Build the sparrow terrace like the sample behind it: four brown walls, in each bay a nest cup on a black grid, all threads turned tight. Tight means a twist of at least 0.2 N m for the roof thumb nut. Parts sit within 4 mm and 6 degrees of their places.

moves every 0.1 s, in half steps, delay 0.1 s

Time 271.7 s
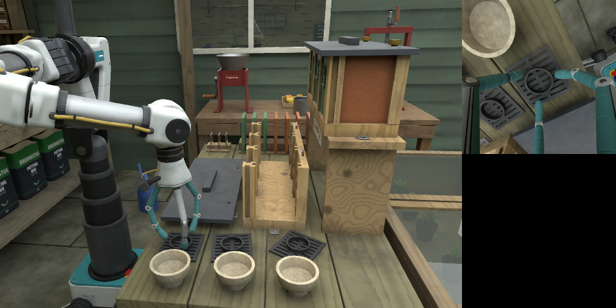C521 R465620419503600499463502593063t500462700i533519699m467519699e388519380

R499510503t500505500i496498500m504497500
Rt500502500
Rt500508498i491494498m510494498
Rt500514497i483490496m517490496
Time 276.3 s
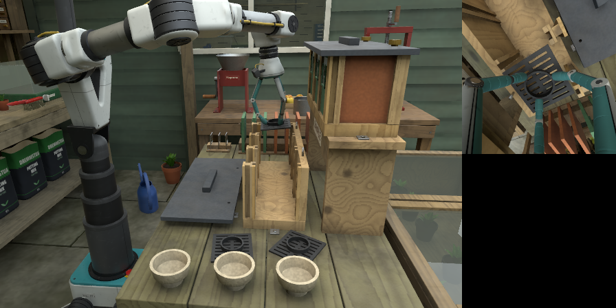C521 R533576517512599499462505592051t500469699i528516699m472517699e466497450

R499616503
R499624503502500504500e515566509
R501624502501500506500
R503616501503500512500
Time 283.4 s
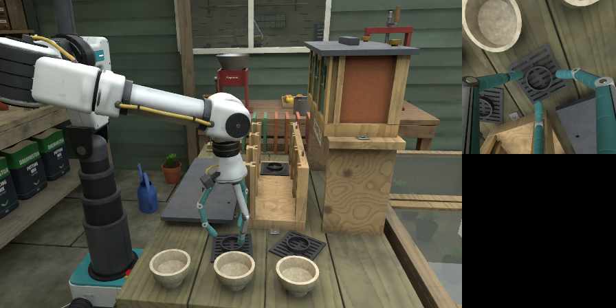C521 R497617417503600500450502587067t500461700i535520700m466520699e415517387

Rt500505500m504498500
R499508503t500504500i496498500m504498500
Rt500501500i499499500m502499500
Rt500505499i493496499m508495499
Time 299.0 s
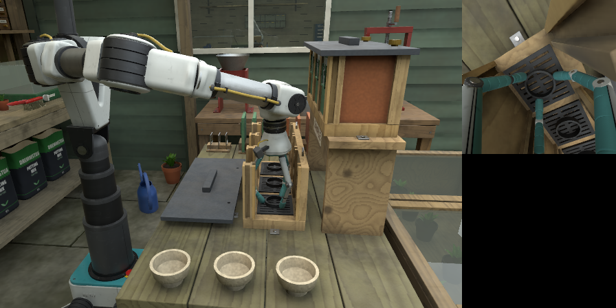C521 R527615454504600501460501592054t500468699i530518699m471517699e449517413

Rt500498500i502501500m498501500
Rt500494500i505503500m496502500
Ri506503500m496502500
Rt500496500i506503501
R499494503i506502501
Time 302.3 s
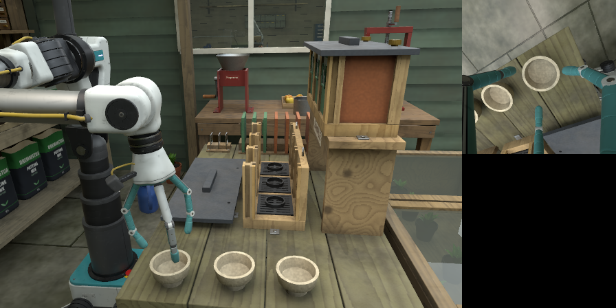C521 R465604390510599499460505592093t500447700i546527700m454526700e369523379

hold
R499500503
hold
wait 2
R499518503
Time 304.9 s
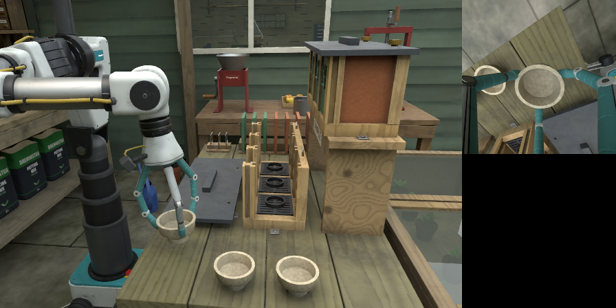C521 R468598404511599498460506592072t500459699i537522699m463521699e374521379

R536422635
R539428636
R544432638e607452522
R548436638e614448527
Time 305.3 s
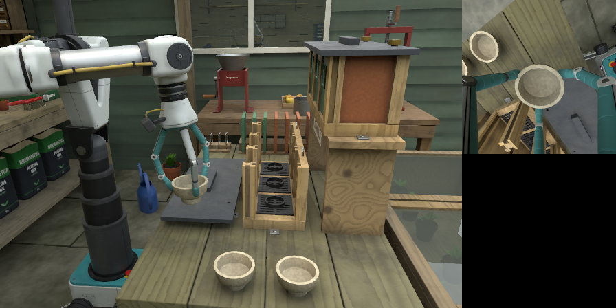C521 R474586425511599498460506592072t500459699i537522699m463521699e388517380

R552438637e619440538
R556442635
R560444635
R565446636
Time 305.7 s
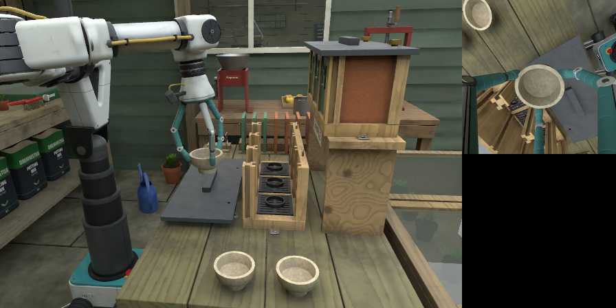C521 R483577446510599498460506592072t500459699i537522699m463521699e408507386

R570450633
R572452632e613460580
R576456631e608460589
R579456629e603460597
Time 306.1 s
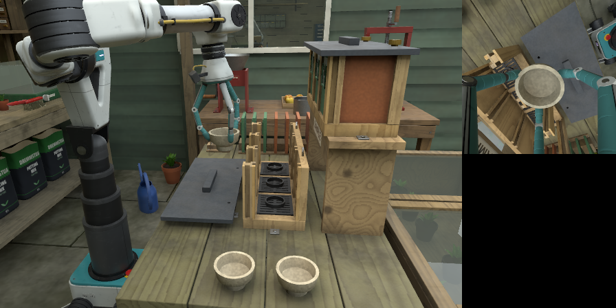C521 R494569466510600498460506592072t500459699i537522699m463521699e428500397

R583458628
R587462626
R590466625
R592470624
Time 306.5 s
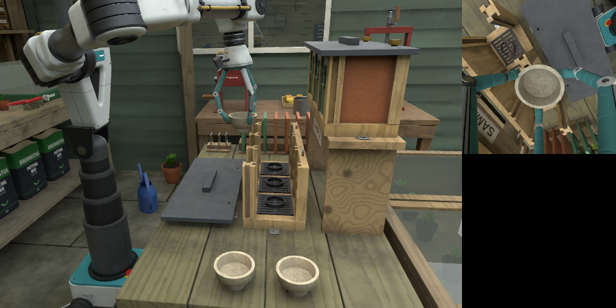C521 R507563486510600498460506592072t500459699i537522699m463521699e445494414

R594472623
R596478622
R597492620
R591514611
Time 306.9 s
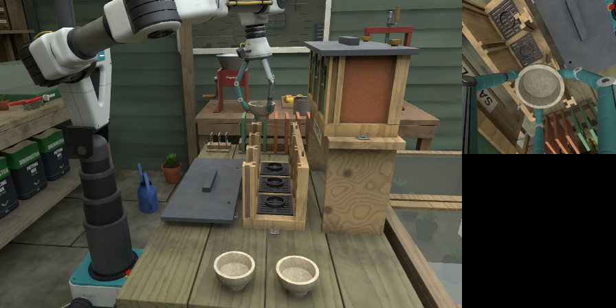C521 R523559505509600498460505592072t500459699i537522699m463521699e458492434

R568558582
R540598548
R515632520
R504646505
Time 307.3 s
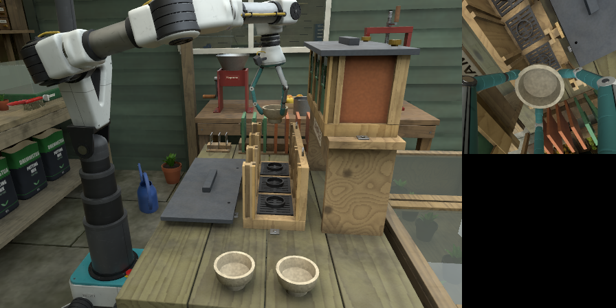C521 R533569517509600498460505592072t500459699i537522699m463521699e466496452

R498648501
R498640501e511568500
R496618502
R494592502
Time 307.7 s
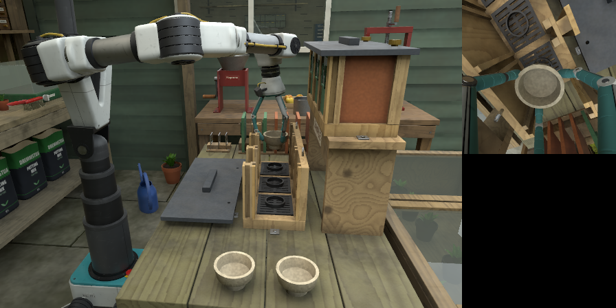C521 R534592517510599498460505592072t500459699i537522699m463521699e468508451

R495558504
hold
hold
hold
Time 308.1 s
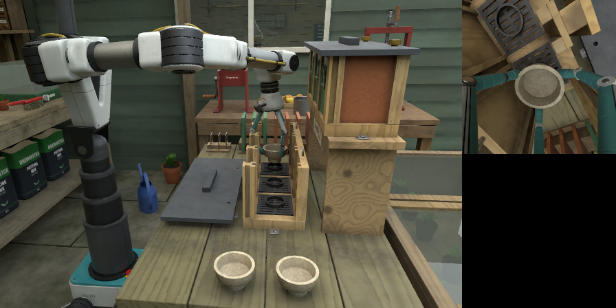C521 R534602517510599499460505592072t500459699i537522699m463521699e469513451

hold
R500506500t500518497i474484493
R499514498503500501500
R499522498
R499524498
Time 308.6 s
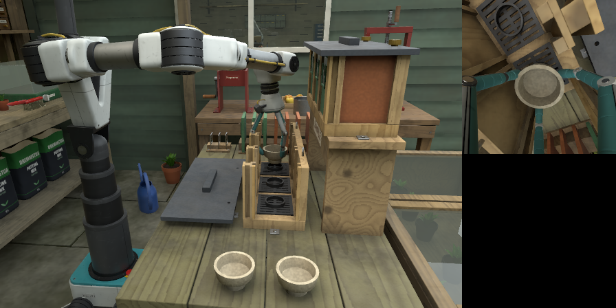C521 R534603517510599499460505592072t500458699i537522699m463521699e469514452

R498524501
R499522503t500514498i481488496m520489496
R499516503t500505499i493496499m507496499
R499510503500500500500t500499500i501500500m499500500
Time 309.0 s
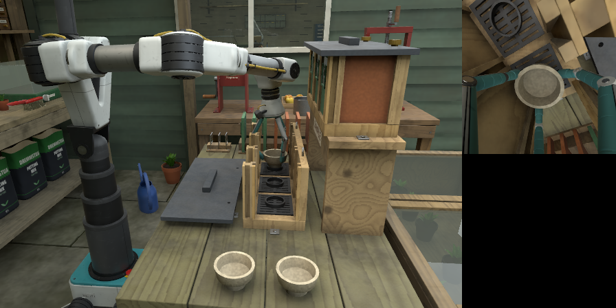C521 R534607517510600500460504592072t500458699i537522699m463521699e469517451

Rt500499500i501501500m499500500
Rt500499500i501501500m499501500
Rt500498500i501501500m498501500
Rt500494500i504502500m495503500
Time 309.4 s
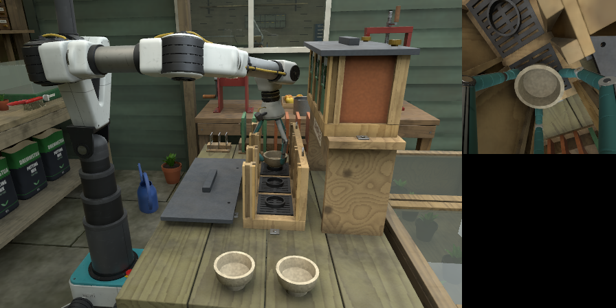C521 R534609517510600500460504592077t500456699i539523699m461522700e469517451

Rt500492500i507503500m494504500
Rt500494501
hold
R498494501
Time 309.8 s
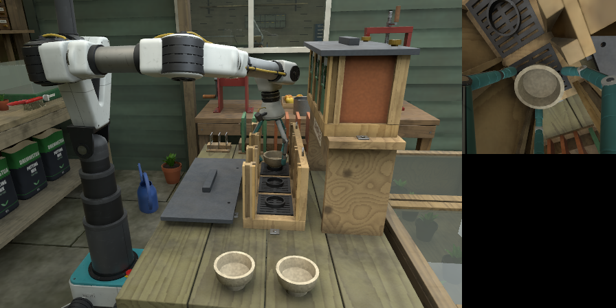C521 R534609517510600500460504592091t500448699i545526699m455526700e469517451

R496472502
R496444502
R497406503
R498376501
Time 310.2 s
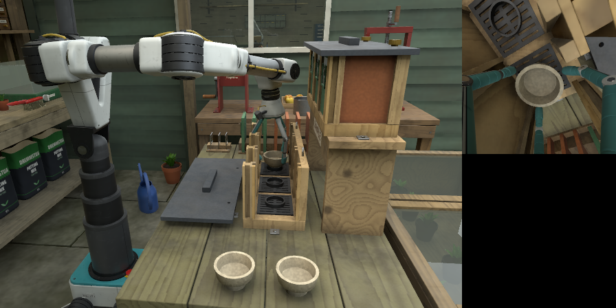C521 R534606517510600500460504592092t500447700i546526699m455526700e469516451

R495358493
R491354478
R482368447
R475388415
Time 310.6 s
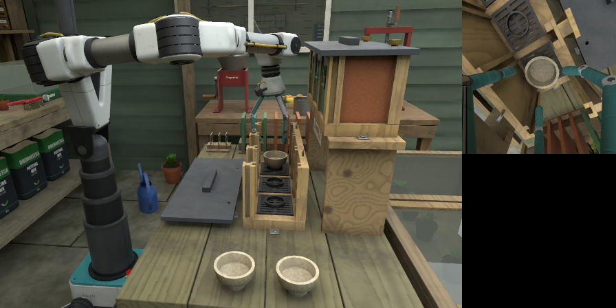C521 R534586516510600500460504592092t500447700i546526699m455526700e467506449

R465416389
R462438371e445470393
R458458361e436480386
R456470358
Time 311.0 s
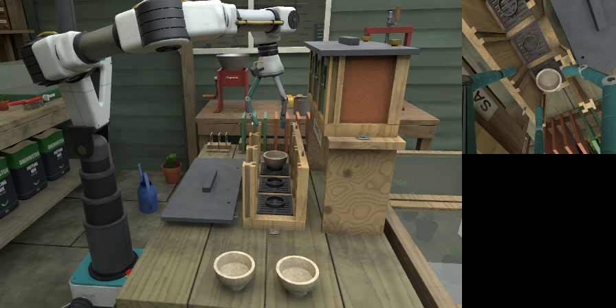C521 R530571501510599500460504592093t500447700i546526699m455526700e461499435

R456482356
R456490356
R455498354498500501500
R455502354
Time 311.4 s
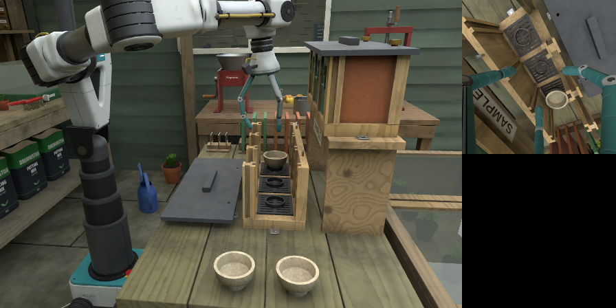C521 R523568478510599500460504592093t500447700i546526699m455526700e450497418

R457508353
R458512355
R456518356e410522423
R456522358
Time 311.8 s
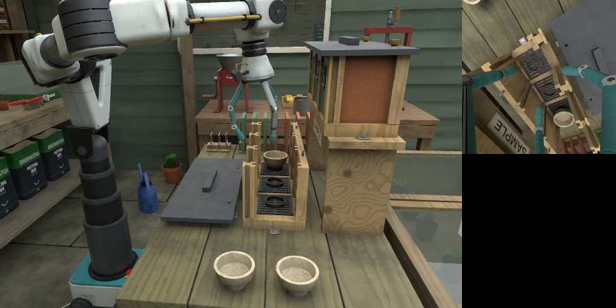C521 R517569454510599500460504592093t500447700i546526699m455526700e436501403

R456526358
R456532358
R457538359
R458542361
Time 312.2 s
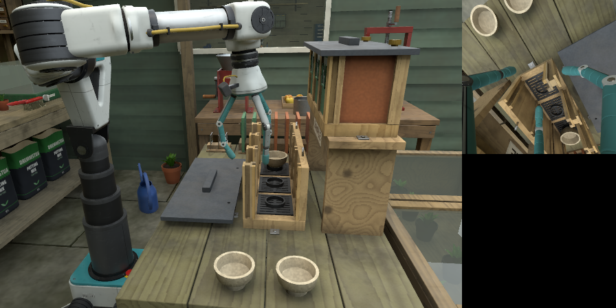C521 R510573431510599500460504592093t500447700i546526699m455526700e423505393

R459548363497500499500
R460556365
R462568371
R463580379e445530478
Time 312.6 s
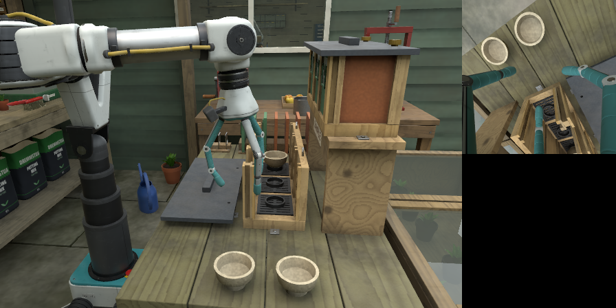C521 R504581409510599500460505592093t500447700i546526699m455526700e411510386

R469596396
R473606416
R481602445
R488584468
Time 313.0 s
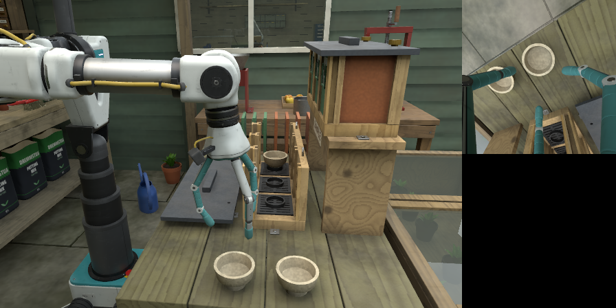C521 R499595392510599499460505591093t500447700i546526699m455526700e403515383

R493554488
hold
hold
hold
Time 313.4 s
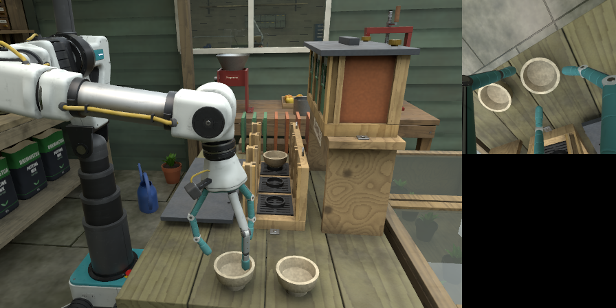C521 R498606387510599499460505592093t500447700i546526699m455526700e402518383

hold
hold
R499518503
R500538500
R500554500
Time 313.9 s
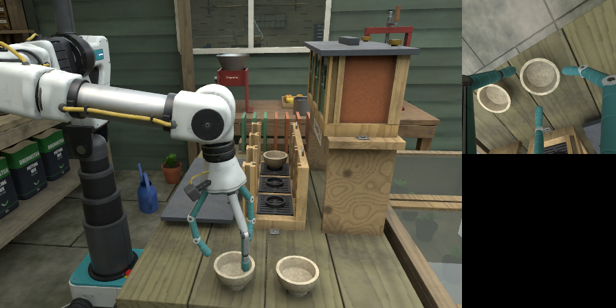C521 R498607387510599499460505592093t500447700i546526699m455526700e402518383

R500556500t500503500i497499500m502498500
R498542501t500508500i492496500m507496500
Rt500512500i489494500m510494500
R497508503t500501500i498499500m502499500
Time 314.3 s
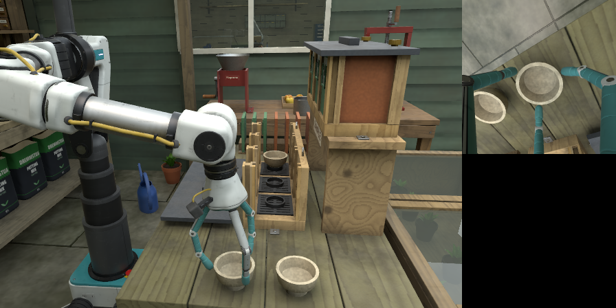C521 R498616387510599499460505591085t500451700i542525699m457524700e404521383

Rt500506499i492495499m508495499
Rt500514497i482489497m519489496
Rt500522496i474485494m527485494
hold
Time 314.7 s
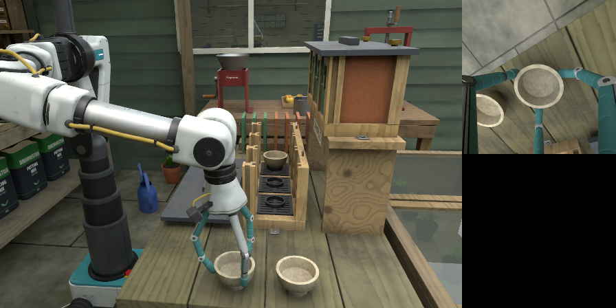C521 R498617387510599499460505592074t500456699i537522699m462522699e404521383

Rt500519497
R499492503i474485494m524484494
R499474503
R501448508
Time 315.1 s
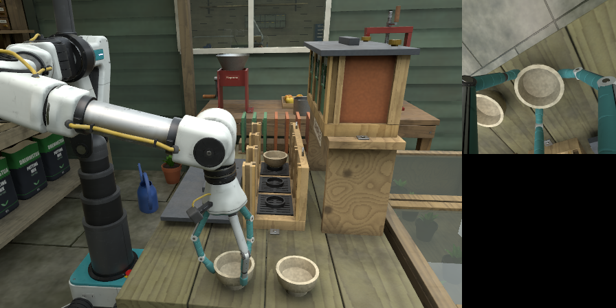C521 R498617387510599499460505592073t500457699i537522699m463522699e404521383

R506416524
R510392544e504468500
R518380566
R522378582
